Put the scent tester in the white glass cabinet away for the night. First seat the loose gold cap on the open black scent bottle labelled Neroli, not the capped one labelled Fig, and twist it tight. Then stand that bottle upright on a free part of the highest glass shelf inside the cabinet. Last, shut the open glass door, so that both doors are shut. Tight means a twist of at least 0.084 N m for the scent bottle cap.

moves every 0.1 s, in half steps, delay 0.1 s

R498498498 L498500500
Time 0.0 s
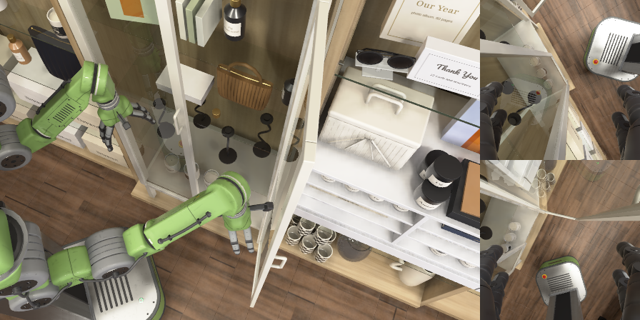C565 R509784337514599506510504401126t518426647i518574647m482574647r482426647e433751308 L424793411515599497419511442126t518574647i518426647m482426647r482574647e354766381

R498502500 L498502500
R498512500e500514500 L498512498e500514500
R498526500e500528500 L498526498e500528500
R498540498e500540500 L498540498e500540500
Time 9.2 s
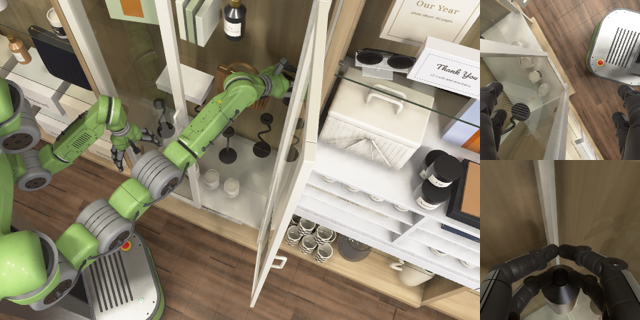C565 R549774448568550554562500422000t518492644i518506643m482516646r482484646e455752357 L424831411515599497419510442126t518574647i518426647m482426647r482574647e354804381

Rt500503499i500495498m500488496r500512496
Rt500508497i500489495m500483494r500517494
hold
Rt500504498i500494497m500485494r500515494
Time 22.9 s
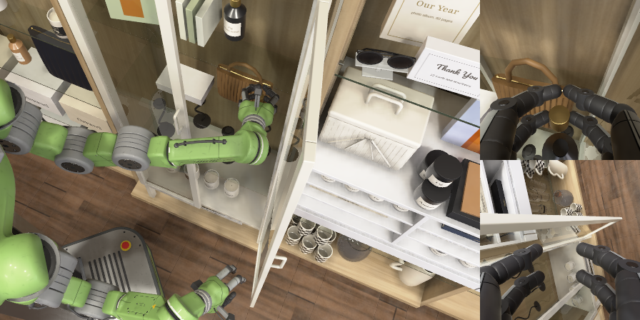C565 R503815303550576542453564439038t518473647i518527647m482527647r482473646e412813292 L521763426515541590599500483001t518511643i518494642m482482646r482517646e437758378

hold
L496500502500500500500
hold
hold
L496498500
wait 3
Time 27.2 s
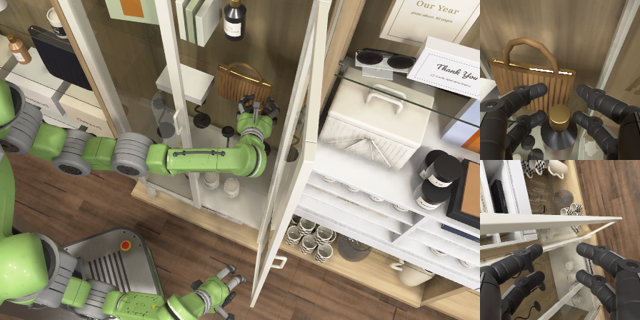C565 R503815303550576542453564439038t518473647i518527647m482527647r482473646e412813292 L521769421516541590599500483032t518526646i518477646m482476646r482524646e436762375

L496498500r500501500
Lt500502500i500498500m500498500r500501500
L496502500t500507500i500493500m500493500r500507500
L496506500502500500500t500512500i500488500m500488500r500512500
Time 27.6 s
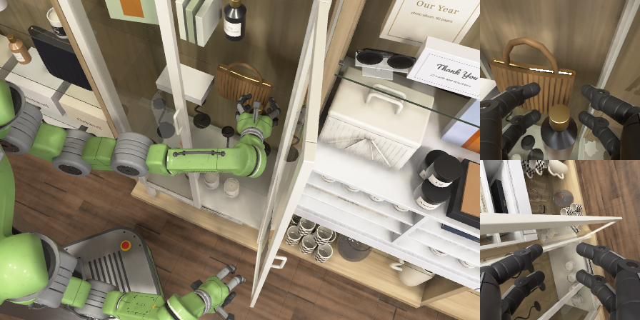C565 R503815303550576542453564439038t518473647i518527647m482527647r482473646e412813292 L521769420516541590599500483046t518531647i518469647m482468647r482532647e436762375

L496514500506502500500
L496520498508502498500
L494524498510502497500
L494524498510502497500r500501500
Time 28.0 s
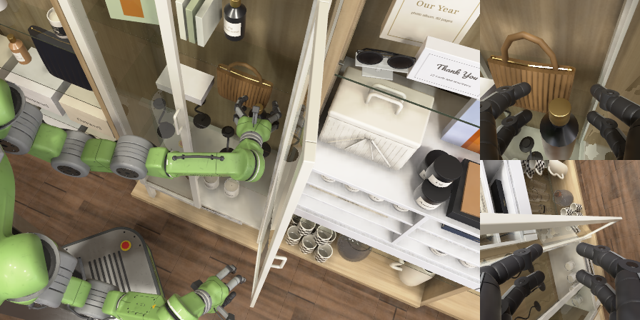C565 R503815303550576542453564439038t518473647i518527647m482527647r482473646e412813292 L521773420517537591598500482068t518542647i518458647m482458647r482543647e435765375

L494528498510502497500
L496530496510500497500
L496536494510500497500
L496540494508502498500
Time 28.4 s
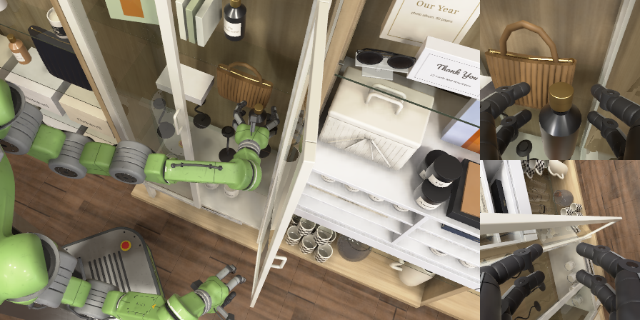C565 R503815303550576542453564439038t518473647i518527647m482527647r482473646e412813292 L520778419518531593598500481069t518543647i518458647m482457647r482543647e434771374

L494544494506502500500
L494540494506502500500
L496532494506502498500
L496522496
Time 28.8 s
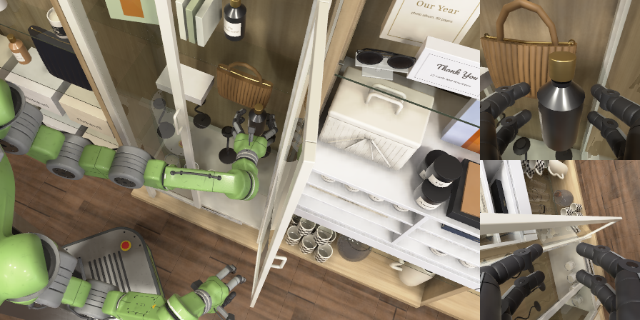C565 R503815303550576542453564439038t518473647i518527647m482527647r482473646e412813292 L520787418520525595598500480069t518543647i518458647m482457647r482543647e432777373

L496508500502500500500
hold
hold
hold
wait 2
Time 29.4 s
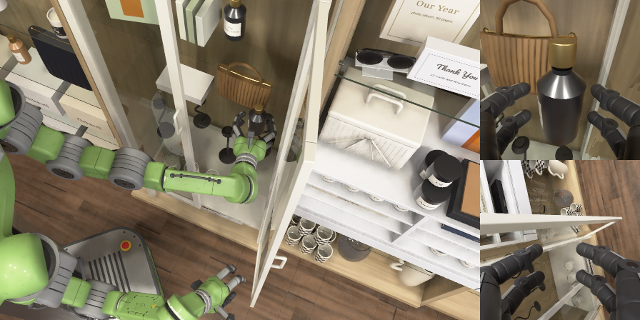C565 R503815303550576542453564439038t518473647i518527647m482527647r482473646e412813292 L520789417520524595598500479069t518543647i518458647m482457647r482543647e431778373

hold
L498496502
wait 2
L496500500
L496500502t500495500i500505500m500505500r500495500
L497500508
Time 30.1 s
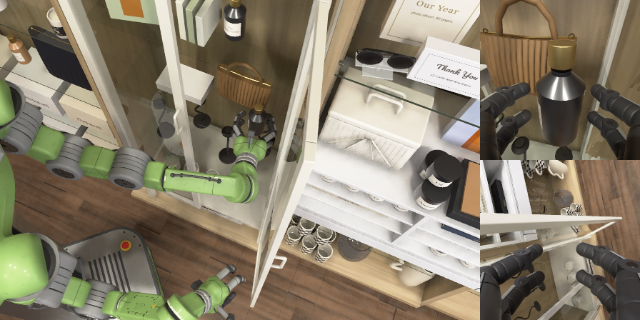C565 R503815303550576542453564439038t518473647i518527647m482527647r482473646e412813292 L520789418520524595598500479069t518543647i518458647m482457647r482543647e432778373

L499500510t500495500
Lt500495500i500505500m500505500r500495500
Lt500495500i500505500m500505500r500495500
L496498502t500495500i500505500m500505500r500495500
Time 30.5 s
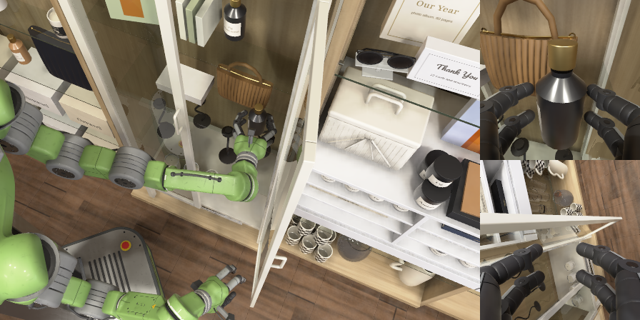C565 R503815303550576542453564439038t518473647i518527647m482527647r482473646e412813292 L520789419520524595598500479058t518537647i518462647m482462647r482538647e432778373

Lt500495500i500505500m500505500r500495500
Lt500495500i500505500m500505500r500495500
Lt500501500i500505500m500501500r500495500
Lt500494498i500509498m500509498r500491498
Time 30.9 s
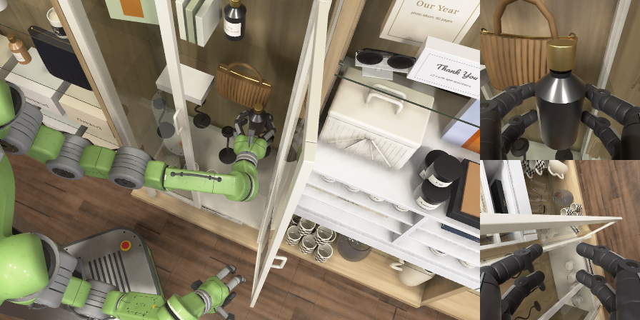C565 R503815303550576542453564439038t518473647i518527647m482527647r482473646e412813292 L520789419520524595598500479049t518533647i518468647m482466647r482533647e432779374

Lt500480494i500527491m500529491r500473491
Lt500467488i500543481m500544481r500457481
Lt500465486i500547477m500548477r500453477
L496496500
L496492498i500546477
